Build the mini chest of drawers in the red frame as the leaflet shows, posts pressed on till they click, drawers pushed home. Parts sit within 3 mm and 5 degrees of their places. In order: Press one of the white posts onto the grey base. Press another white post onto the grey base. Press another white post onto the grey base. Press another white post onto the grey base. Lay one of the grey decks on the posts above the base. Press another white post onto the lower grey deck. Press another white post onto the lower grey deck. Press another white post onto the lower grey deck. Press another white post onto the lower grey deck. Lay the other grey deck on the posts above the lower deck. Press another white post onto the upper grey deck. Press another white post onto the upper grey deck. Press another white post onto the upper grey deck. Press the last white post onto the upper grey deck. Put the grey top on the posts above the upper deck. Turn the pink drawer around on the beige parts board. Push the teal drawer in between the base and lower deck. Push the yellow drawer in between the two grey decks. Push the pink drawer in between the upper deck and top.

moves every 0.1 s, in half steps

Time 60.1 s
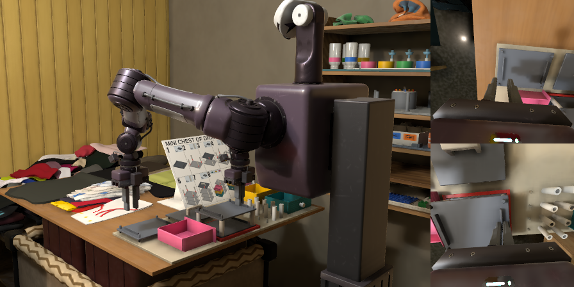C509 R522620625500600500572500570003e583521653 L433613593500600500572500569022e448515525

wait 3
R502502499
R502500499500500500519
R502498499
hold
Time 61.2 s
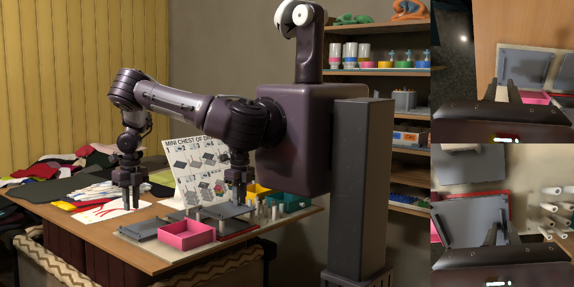C509 R522619625500600500572500570022e583521653 L433613593500600500572500569022e448515525

R502478499
R503458498500502500507
R515452503500514500500e519462496
R527460507500528500500e528460496
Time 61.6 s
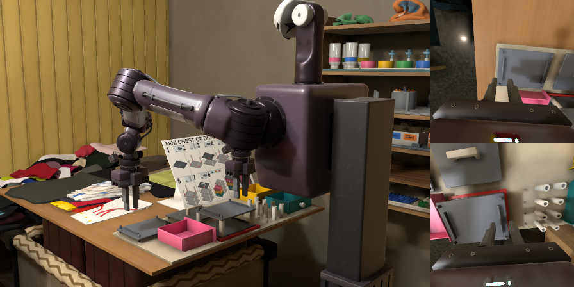C509 R523611626500600500577500564029e586516653 L433613593500600500572500569022e448514525

R537476511500546500500e535484501
R542492513500560500500e540504505
R546500515500566500500
R548500516500566500500e544500500
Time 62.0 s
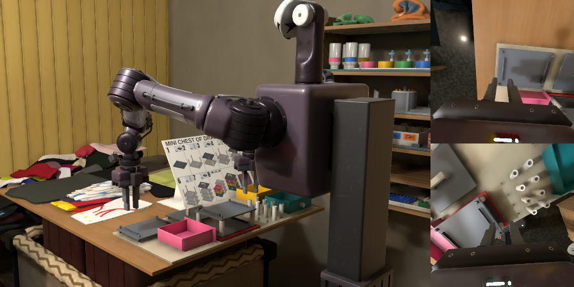C509 R533609629499600499597501523029e597515654 L433613593500600500572500569022e448515526

R550500515499566498500e545492497
R549500513500568500500e547504498
R547500514500566500500e550514499
R546502515500566500500e549516497
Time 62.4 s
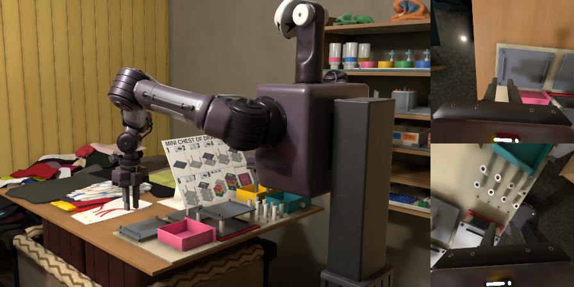C509 R543610632499600499596501471029e609516653 L433613593500600500572500569022e448514526

R542504513502566499500
R534506510502564499500
R536520509499554498500
R536534509499542498500
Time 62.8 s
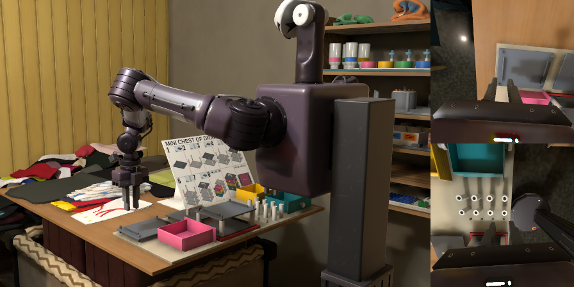C509 R552613635500600500573500432029e619520652 L433613593500600500572500569022e449515526

R526542506500522500500
R514542504
R504524500
R501506497
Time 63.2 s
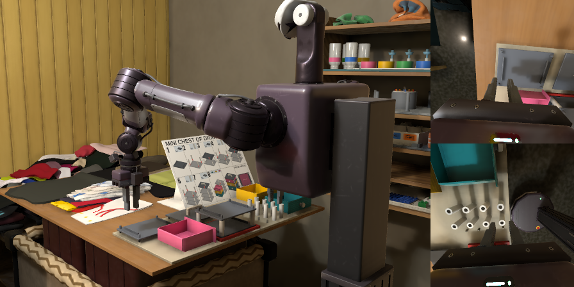C509 R554620636500600500569500428029e621524652 L433613594500600500572500569022e449515526

hold
hold
R501498497500502500500
hold
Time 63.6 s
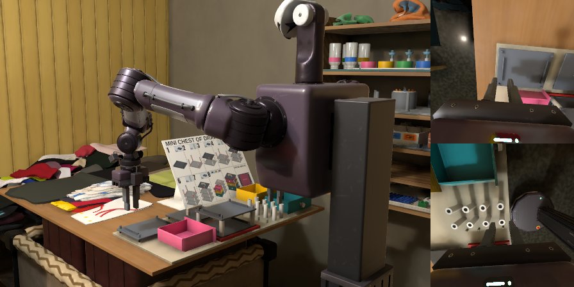C509 R554620636500600500569500427029e621524652 L433613593500600500572500569022e449515526

R501510497
R499532498
R499546498
R501546497
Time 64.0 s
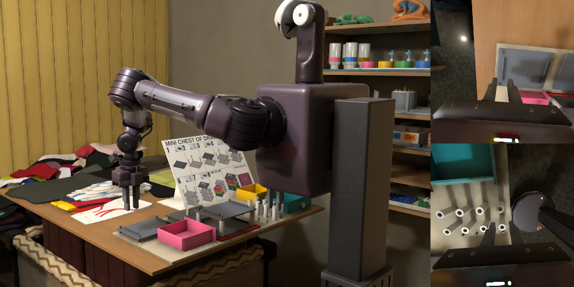C509 R554628636500600500569500427029e619527653 L433613593500600500572500569022e449515526

R501534497
R501514497
hold
hold
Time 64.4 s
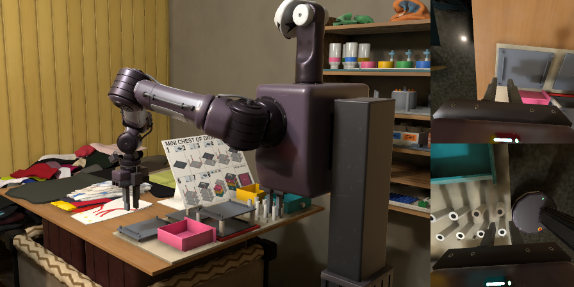C509 R554631636500600500569500427029e617528653 L433613593500600500572500569022e448515526

R502498499500498500471
hold
hold
hold
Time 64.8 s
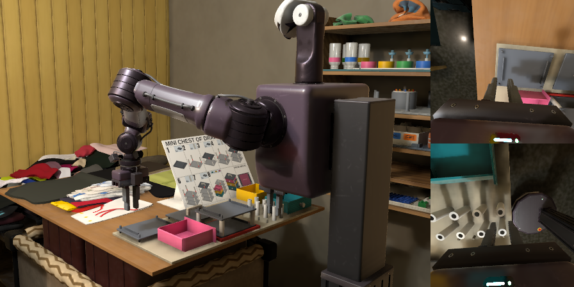C509 R554631636500600499569500428019e618528653 L433613593500600500572500569022e448515526

hold
hold
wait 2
R501486497
R501464497
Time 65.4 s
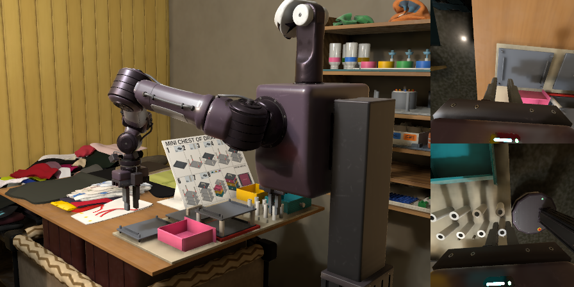C509 R554630636500600499569500428015e618528653 L433613593500600500572500569022e448515526

R498438497
R492418493
R480414489e486462499
R464426482e458456503
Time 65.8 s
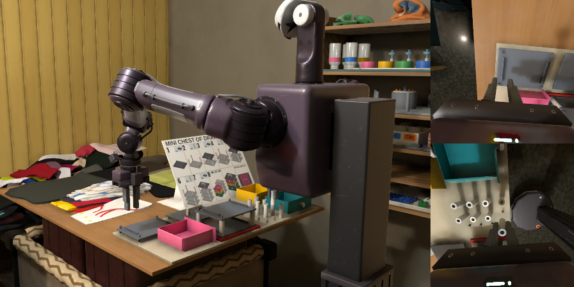C509 R552614635499600500569500428015e620522652 L433613593500600500572500569022e448515526

R445446477e431448505
R431470473e411452503
R423486466
R416494463
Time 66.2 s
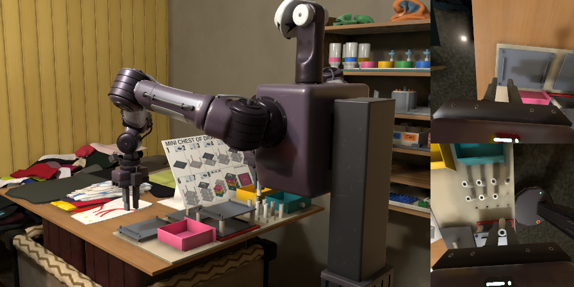C509 R537606629500600500569500428015e602513653 L433613593500600500572500569022e449515526

R412498461
R410498460
R408498461
R407498459e399496469
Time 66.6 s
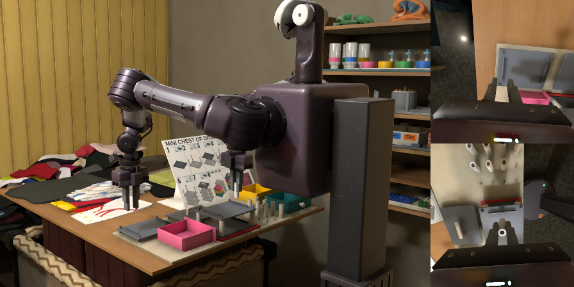C509 R516606621500600499569499428015e579512650 L433613593500600500572500569022e448514526

R407498459
R408498461501500502500
R418502467
R435508471
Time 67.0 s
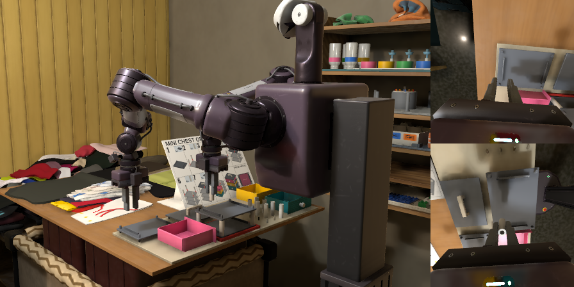C509 R495606613500600500569500428015e559512641 L433613593500600500572500569022e448514526

R453510479
R470504488
R484502493
R493504495
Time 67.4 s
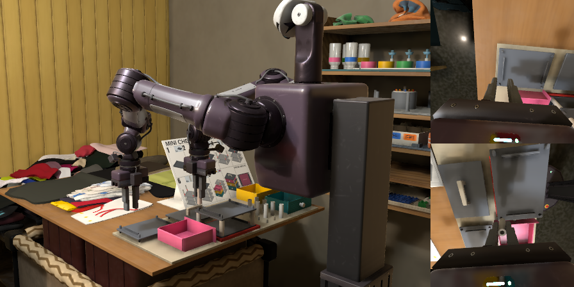C509 R487608609500600500569500428015e552514637 L433613593500600500572500569022e448514525

R497502499
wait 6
R504498500
hold
hold
hold
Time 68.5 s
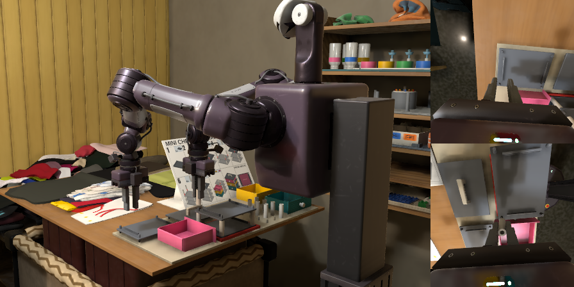C509 R486608609500600500569500428015e551515636 L433613593500600500572500569022e448514525

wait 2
R504504502
R505508504
R504510502
R503508501
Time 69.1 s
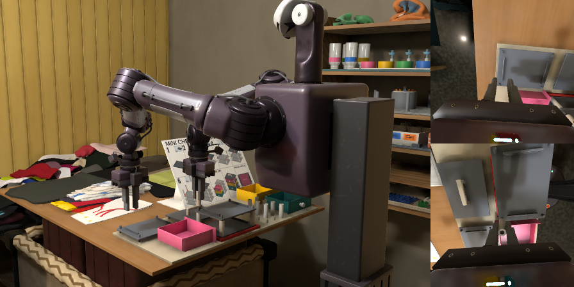C509 R486610610500600500569500428015e551515637 L433613593500600500572500569022e448514525

R504508500e495500496
R504510500
R502512499
R503516501
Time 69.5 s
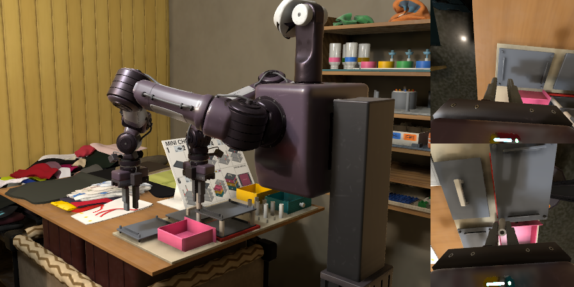C509 R486612610500600500569500428015e551516636 L433613593500600500572500569022e448514525

R504516500
R504514500
R504518500
R504522500
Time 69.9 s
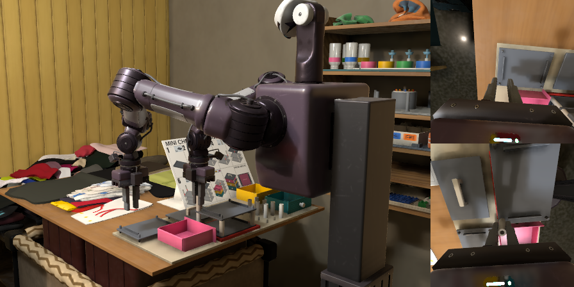C509 R486614610499600500569500428015e550517636 L433613593500600500572500569022e448514526

R504522500
hold
hold
hold
R504510500
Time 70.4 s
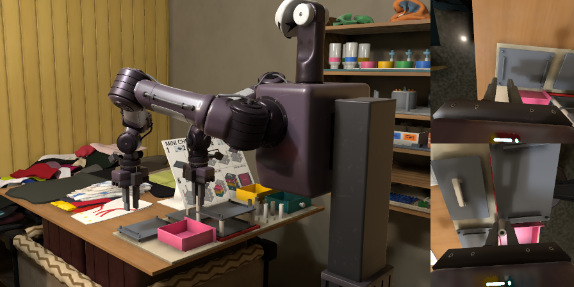C509 R486614610499600500569500428015e550517636 L433613593500600500572500569022e449515526

R504502500500500500514
R504500500
hold
hold
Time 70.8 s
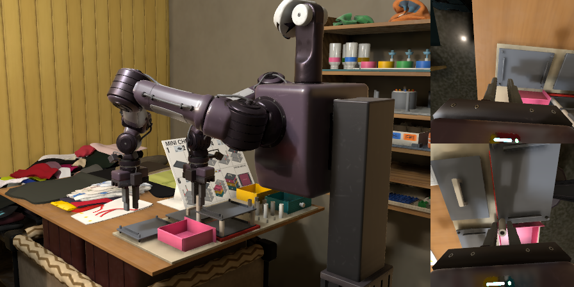C509 R486614610500600500569500428028e551517637 L433613593500600500572500569022e448514526

hold
hold
R505496501
R518492515
R533488529
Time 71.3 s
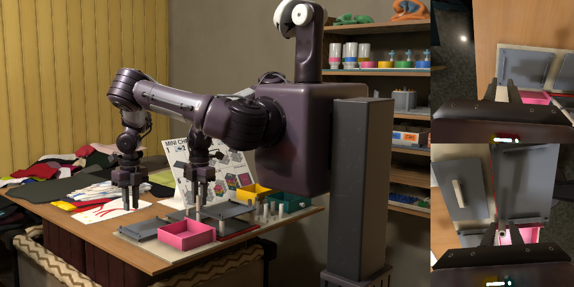C509 R488614611500600500569500428029e552517638 L433613593500600500572500569022e448514525

R556490541
R576492548e564488539
R585496548e572486537
R586498545
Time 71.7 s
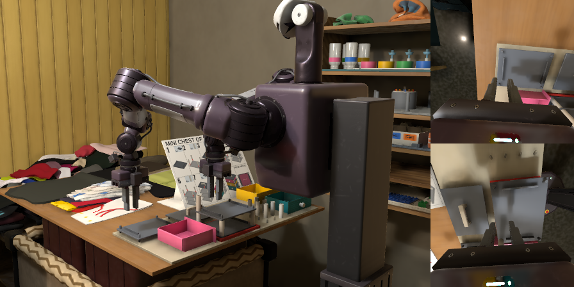C509 R500612620499600500569501428029e567514646 L433613593500600500572500569022e448514525

R587500542
R587502542
R587502542
R587500542
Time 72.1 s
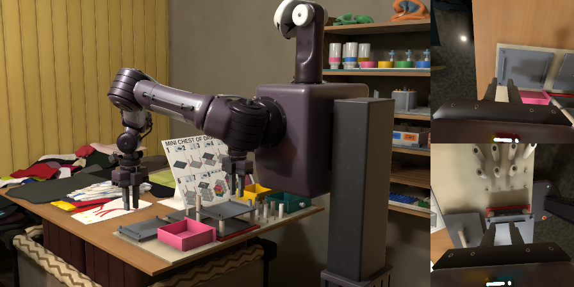C509 R522612631499600500569500428029e587514653 L433613593500600500572500569022e448514525

R587500542e586502508
R587502542501500497500e584502502
R581512541e581514500
R574522536e570522497
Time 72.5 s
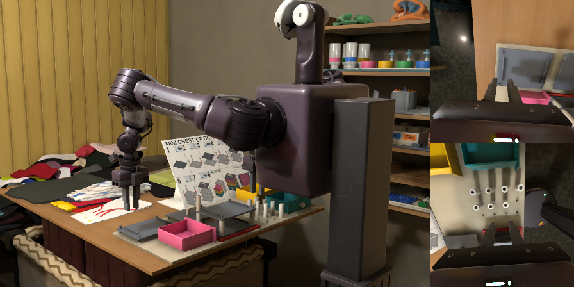C509 R541614640500600500569500428029e608516653 L433613593500600500572500569022e448515525

R547532521e537518500
R519536510
R505524501
hold
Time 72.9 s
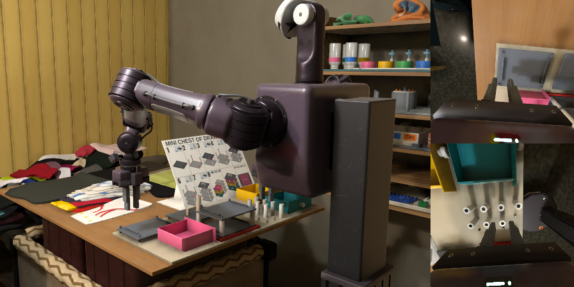C509 R547621644500600500569500428029e613520653 L433613594500600500572500569022e448514526

hold
hold
hold
hold
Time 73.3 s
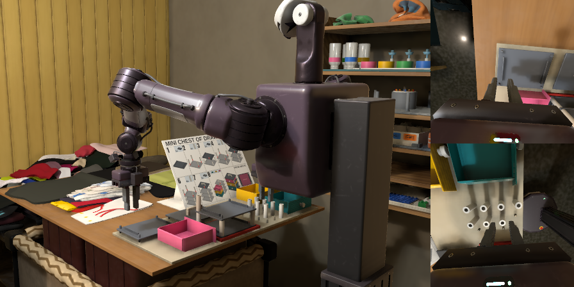C509 R547621644500600500569500428029e613520653 L433613593500600500572500569022e448514526

R499498498
R496498498
hold
hold
hold
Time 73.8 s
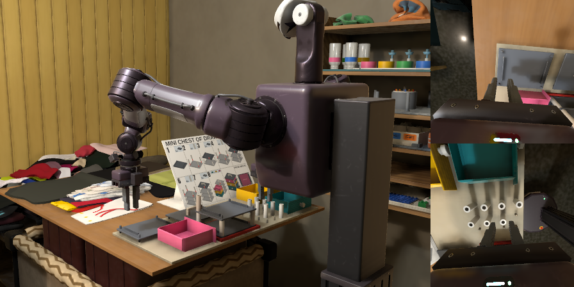C509 R547621644500600500569500428029e613519653 L433613593500600500572500569022e448514526

R501522495
R499544494e486534508
R500548496
R501542497
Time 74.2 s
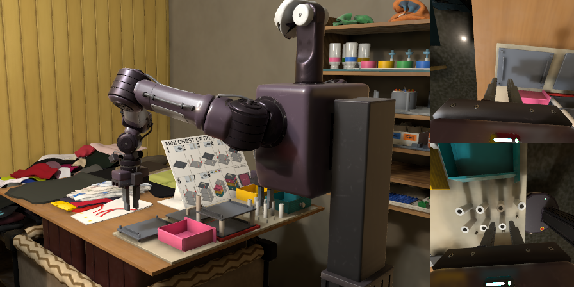C509 R547628643501600500569499428029e611525654 L433613593500600500572500569022e448515526

R502524499e495520503
hold
R501498497
R501498497500500500471
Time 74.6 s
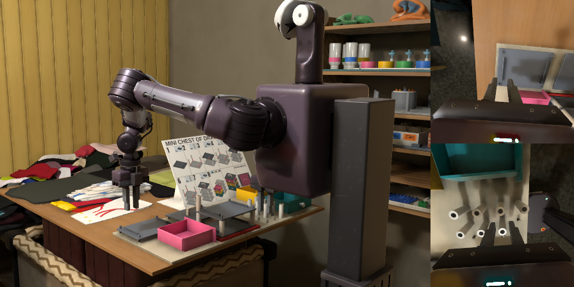C509 R547632643500600500569500428029e611527655 L433613593500600500572500569022e448515525

hold
hold
hold
hold
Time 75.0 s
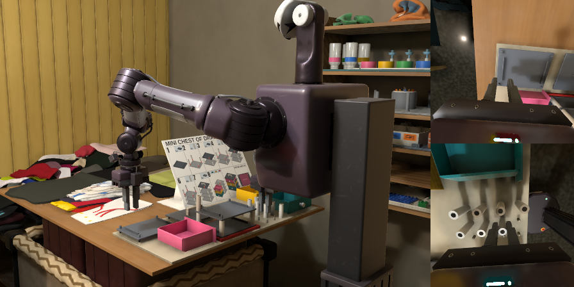C509 R547632643500600500569500428016e610527655 L433613593500600500572500569022e449515526

hold
R501494497
R499476498
R499454498
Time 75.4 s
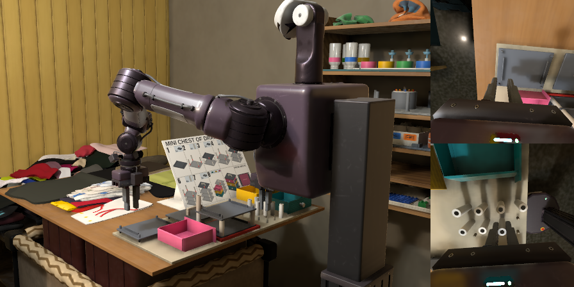C509 R546628643500600500569500428015e611526655 L433613593500600500572500569022e448515526

R497432495
R495416487
R486418476e489466497
R474432464e468452497
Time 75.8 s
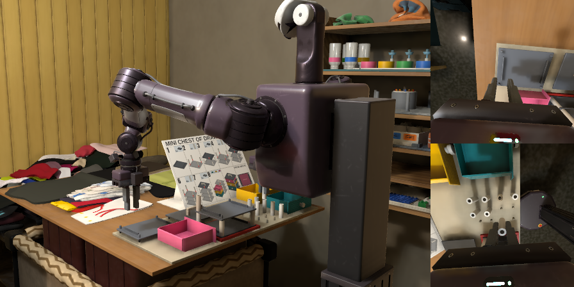C509 R544611640500600500569500428015e613520653 L433613593500600500572500569022e448514526

R465456451e448452498
R456476440e436468500
R449488432e421482499
R446496427e416488498
